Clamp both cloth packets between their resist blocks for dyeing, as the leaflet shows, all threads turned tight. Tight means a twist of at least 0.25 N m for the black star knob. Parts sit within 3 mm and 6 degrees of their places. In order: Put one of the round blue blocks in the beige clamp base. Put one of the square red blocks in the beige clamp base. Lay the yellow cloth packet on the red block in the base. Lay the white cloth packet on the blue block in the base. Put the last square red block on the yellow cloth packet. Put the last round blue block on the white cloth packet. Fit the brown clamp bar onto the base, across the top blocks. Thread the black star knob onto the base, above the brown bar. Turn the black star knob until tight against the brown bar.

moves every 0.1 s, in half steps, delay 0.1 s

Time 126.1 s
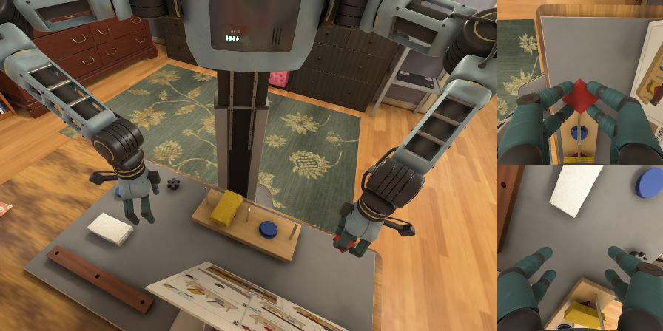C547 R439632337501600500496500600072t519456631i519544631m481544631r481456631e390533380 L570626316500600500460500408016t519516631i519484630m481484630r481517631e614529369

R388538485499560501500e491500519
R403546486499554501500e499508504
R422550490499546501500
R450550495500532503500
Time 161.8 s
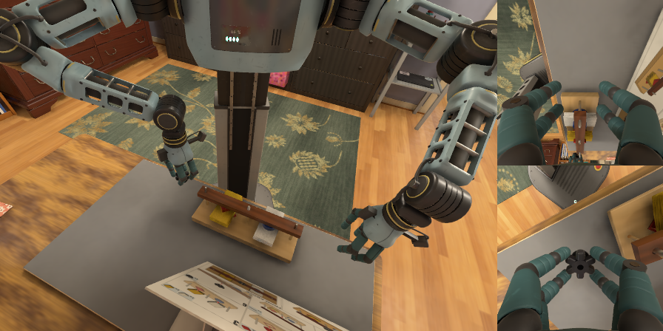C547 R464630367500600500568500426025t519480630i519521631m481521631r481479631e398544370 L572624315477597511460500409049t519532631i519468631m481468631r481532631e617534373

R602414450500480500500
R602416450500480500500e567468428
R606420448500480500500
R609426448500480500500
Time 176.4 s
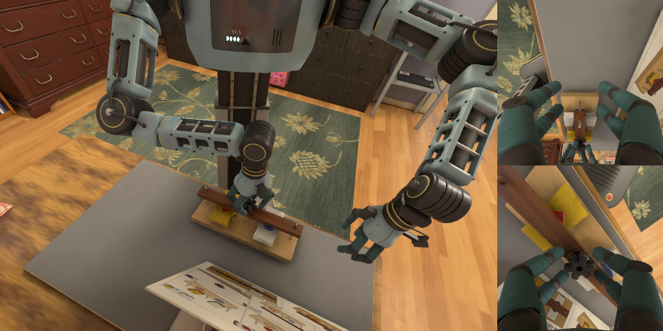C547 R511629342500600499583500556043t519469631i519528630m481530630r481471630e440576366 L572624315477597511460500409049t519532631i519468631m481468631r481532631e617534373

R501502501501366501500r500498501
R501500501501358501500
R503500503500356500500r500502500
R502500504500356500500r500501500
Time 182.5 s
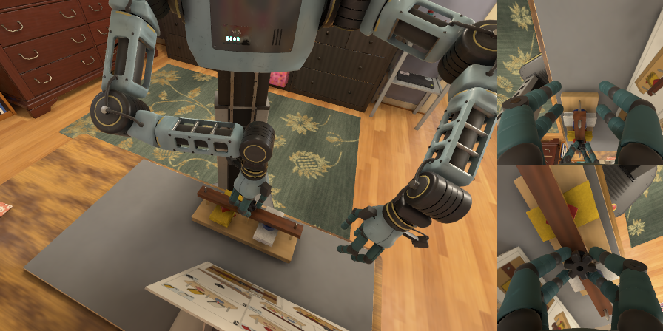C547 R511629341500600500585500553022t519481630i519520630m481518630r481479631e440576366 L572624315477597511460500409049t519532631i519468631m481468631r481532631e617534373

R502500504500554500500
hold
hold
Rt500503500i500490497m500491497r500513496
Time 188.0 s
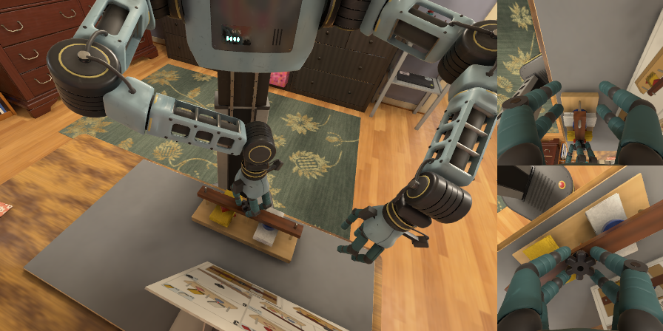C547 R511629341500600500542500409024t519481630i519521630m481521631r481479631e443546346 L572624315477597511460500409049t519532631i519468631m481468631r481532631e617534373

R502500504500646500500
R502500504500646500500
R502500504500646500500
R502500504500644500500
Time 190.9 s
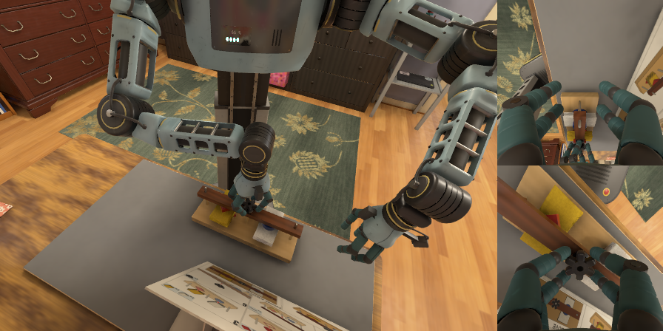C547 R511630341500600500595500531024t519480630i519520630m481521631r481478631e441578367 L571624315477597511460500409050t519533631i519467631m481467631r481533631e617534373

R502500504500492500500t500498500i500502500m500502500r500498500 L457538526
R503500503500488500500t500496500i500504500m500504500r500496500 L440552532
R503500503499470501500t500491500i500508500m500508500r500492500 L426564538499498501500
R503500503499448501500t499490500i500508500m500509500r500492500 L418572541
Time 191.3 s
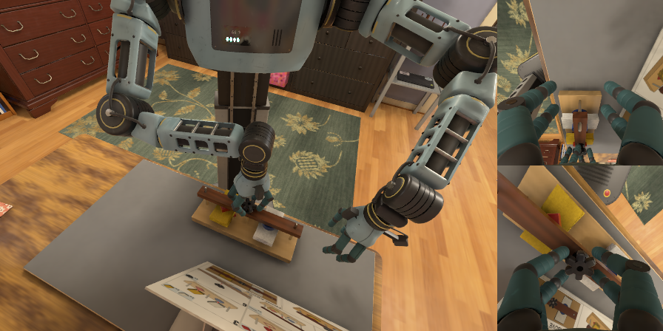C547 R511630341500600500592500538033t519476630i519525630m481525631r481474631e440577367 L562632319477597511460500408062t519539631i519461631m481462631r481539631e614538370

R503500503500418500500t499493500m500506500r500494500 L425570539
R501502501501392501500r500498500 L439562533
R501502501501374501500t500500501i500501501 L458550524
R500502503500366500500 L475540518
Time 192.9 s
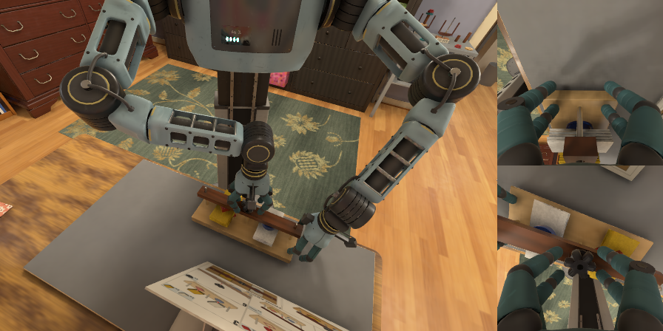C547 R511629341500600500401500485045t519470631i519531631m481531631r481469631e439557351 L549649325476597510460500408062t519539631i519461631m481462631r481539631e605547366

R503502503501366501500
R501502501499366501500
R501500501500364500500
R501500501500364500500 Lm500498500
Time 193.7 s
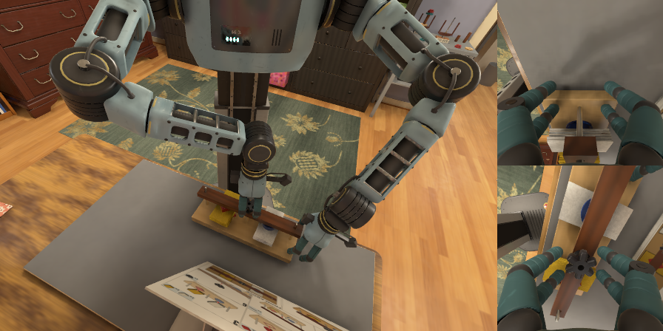C547 R511630342500600500514500401045t519470631i519531631m481531631r481469631e442548347 L549649325476596510460500408062t519539631i519461631m481461631r481539631e605547366

R503500503500408500500
R502502504500450500500
hold
Lm500498501
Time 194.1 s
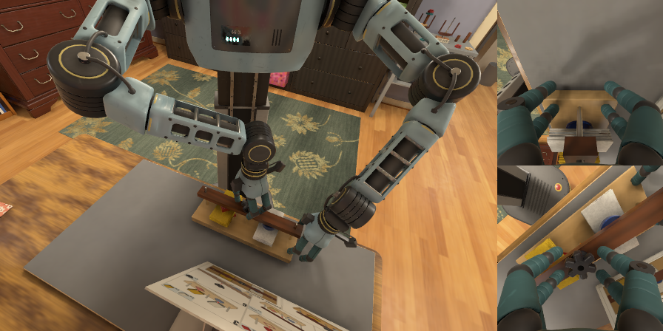C547 R511630342500600500552500415045t519470631i519531631m481531631r481469631e443546346 L549649325476596510460500408062t519539631i519461631m481461631r481539631e605547366

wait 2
R501500501500502500500t500512500i500488500m500489500r500512500
R501500501500508500500 Lm500497500
R503500503500526500500t500508500i500488500m500489500r500512500
R503502503501550501500t500505500i500497500m500495500r500505500
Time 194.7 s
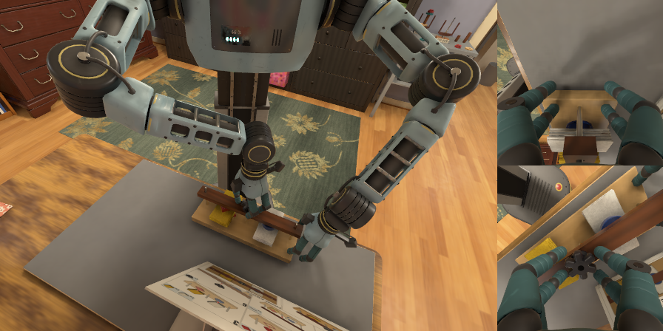C547 R511629341501600500550500414027t519480631i519523632m481523631r481478631e442546346 L549649325476596511460500408062t519539631i519461631m481461631r481539631e605547366

R503502503500582503500t500501500i500498499r500501500
R503502503499606501500t500509497i500486495m500490497r500512496 Lr500502499
R502502504499622501500t500515493i500475489m500479491r500523490
R502502504500628500500t500517493i500472488m500477490r500527488
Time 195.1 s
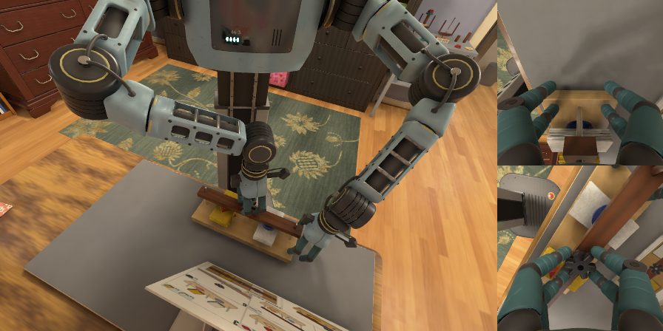C547 R511630341500600500506500400022t519483631i519521631m481518630r481480631e442549347 L549649325476596510460500408062t519539631i519461631m481461631r481539631e605547366

R502502504500630500500t500513494i500474489m500480491r500524489 Lr500500501
R502502504500630500500t500512495m500482492r500523490
R502502504500628500500
R502502504499628501500t500511496i500475490 Lr500499500
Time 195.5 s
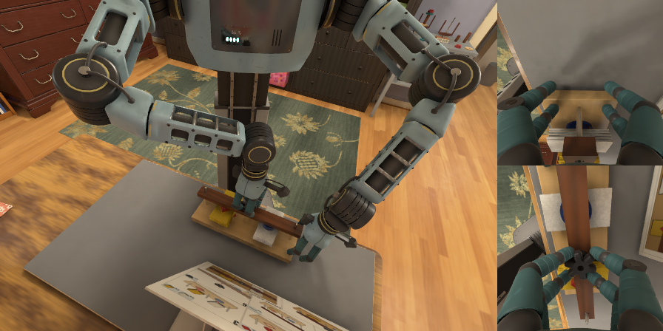C547 R511630341500600500437500423019t519485630i519520631m481516630r481481631e441553349 L549649325476596510460500408062t519539631i519461631m481461631r481540631e605547366

R502502504499628501500 Lr500498500
R502502504499630501500
R502502504500630500500
R502502504500630500500
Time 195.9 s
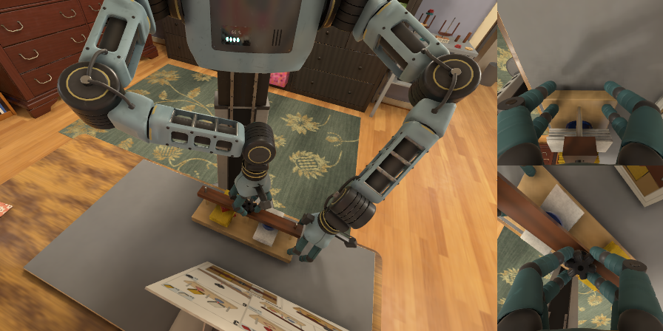C547 R511630341500600500401500486019t519485630i519520631m481516630r481481631e440557351 L549649325476596510460500408062t519539631i519461631m481461631r481540631e605547366

R502502504500630500500i500476490m500484493r500522491 Lr500498500
R502502504500630500500
R502502504500630500500
R502502504499630501500 Lr500497500
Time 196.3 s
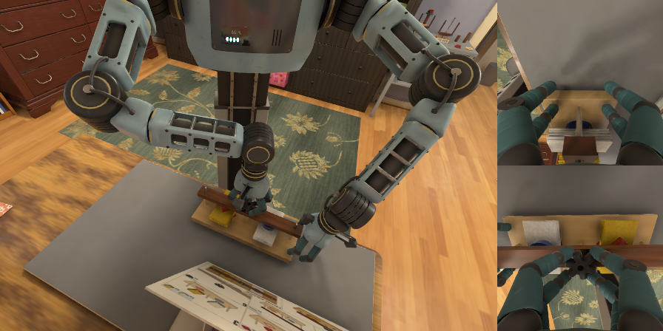C547 R511630341500600500418500557019t519485630i519520631m481516630r481481631e439562354 L549649325476596510460500408062t519539631i519461631m481461631r481540631e605547366

R502502504499630501500
R502502504500626500500
R502502504500612500500
R502502504500594500500t500511496i500477491r500521492
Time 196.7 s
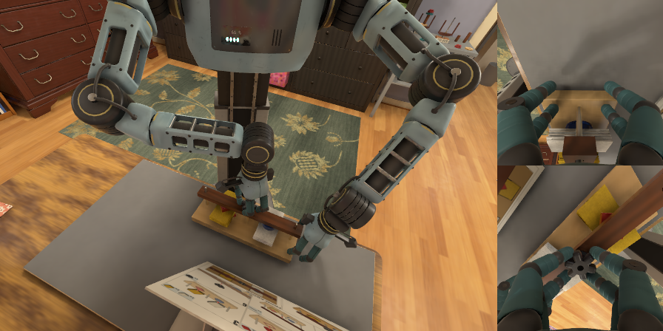C547 R511630341500600500476500597020t519484630i519520631m481516630r481481631e439567357 L549649325476596510460500408062t519539631i519461631m481461631r481539631e605547366

R503502506500570500500
R503502506500548500500
R503502506500528500500 Lm500498501
hold
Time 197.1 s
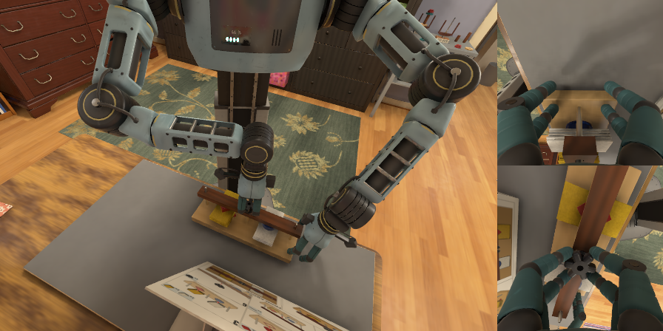C547 R511630341500600500515500599020t519484630i519520631m481517630r481480631e439569359 L549649325476596510460500408062t519539631i519461631m481461631r481539631e605547366

hold
Lr500499500
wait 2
Rt500507498i500488496m500491497r500511496 L503504506m500498500r500500499
R502500504t500499500i500499500m500501500r500501500 L503502506r500501500e474506487
R502498504t500498500i500502500m500502500r500498500 L503500506e474502484
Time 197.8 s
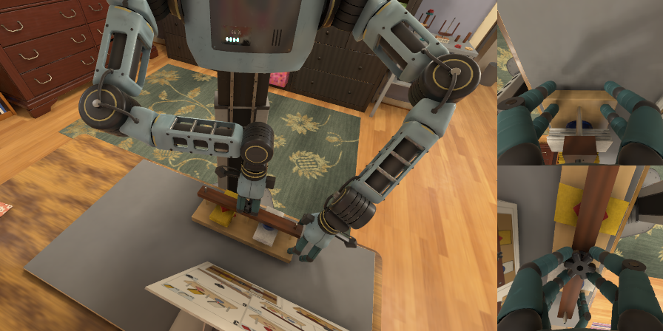C547 R511630341500600500518500598021t519483631i519520631m481517630r481480631e439569359 L549649325476596511460500408062t519539631i519461631m481461631r481538631e605547366

R502494504t500496500i500504500m500504500r500496500 L504496504
R502482504t500489500i500511500m500511501r500490500 L503484503
R502466504t500474499i500525499m500523501r500476499 L506468503m500499500
R502440504t500473500i500527499m500526501r500470498 L520450496m500501499
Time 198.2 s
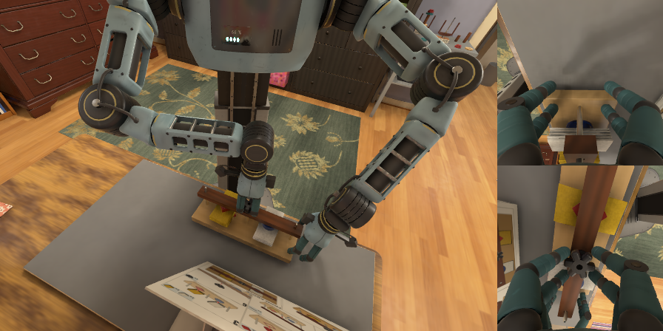C547 R511628341500600500518500598035t519475631i519526631m481523630r481473631e438569359 L549647325476597510460500408062t519539631i519461631m481460631r481539631e606545366

R500418503t500481500i500519499m500521500r500480499 L539436487
R490400507i500509500r500491500 L566436477m500501500
R476396514i500502500r500500501 L584442469
R458418524 L588456467
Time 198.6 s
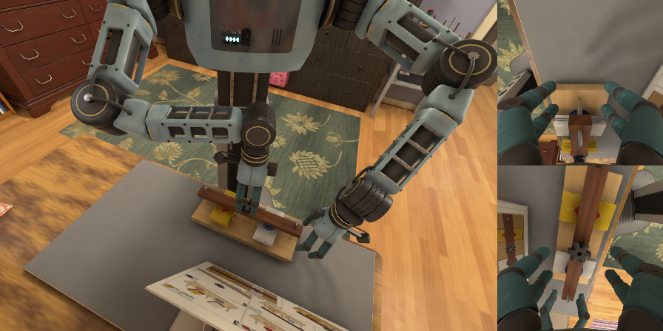C547 R510614342501600499519500598080t519452631i519548631m481546631r481451631e436564356 L556637322476597510460500408062t519539631i519461631m481461631r481539631e612539369

R447448527r500501500 L577468473
R460476523 L550480484
R476492514
L511498500
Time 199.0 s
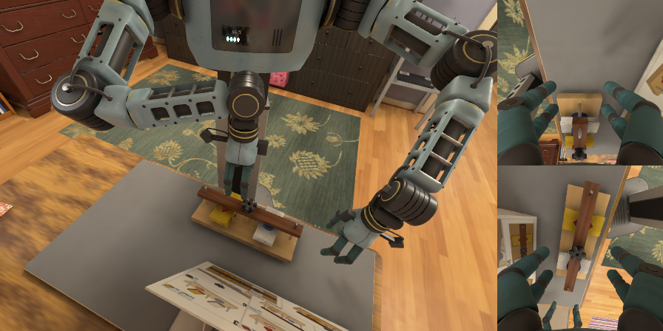C547 R503605345501600499519501598080t519452631i519548631m481548631r481452631e430562357 L567632317476597510460500408062t519539631i519461631m481461631r481539631e615538371

R502502504
hold
hold
hold
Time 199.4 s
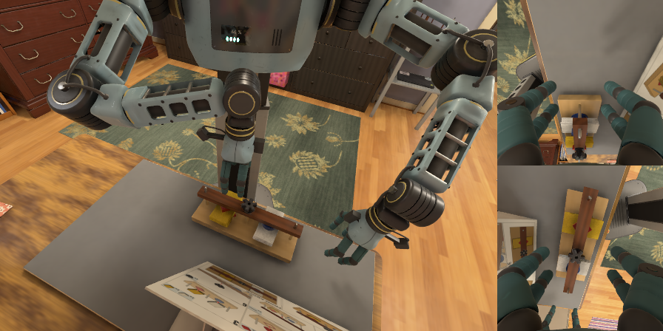C547 R502605345500600500519500598080t519452631i519548631m481548631r481452631e430562357 L568632317476597510460500408062t519539631i519461631m481461631r481539631e615538371

hold
hold
hold
hold
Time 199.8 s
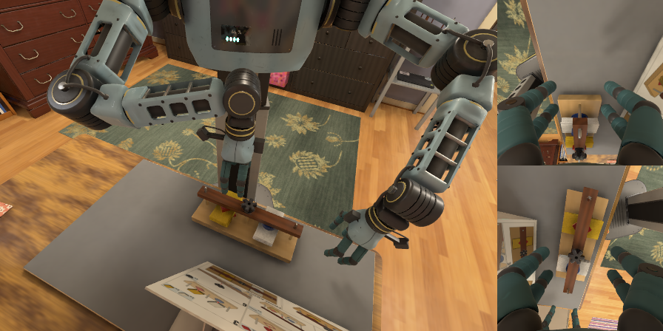C547 R502605346500600500519500598080t519452631i519548631m481548631r481452631e430562357 L567632317476597510460500408062t519539631i519461631m481461631r481539631e615538371

hold
hold
hold
hold
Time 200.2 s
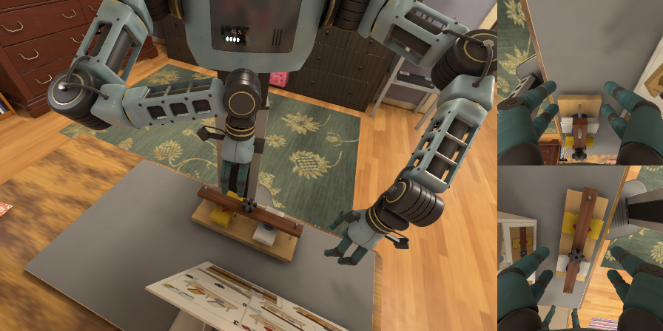C547 R502605345500600500519500598080t519452631i519548631m481548631r481452631e430562357 L567632317476597510460500408062t519539631i519461631m481461631r481539631e615538371

done
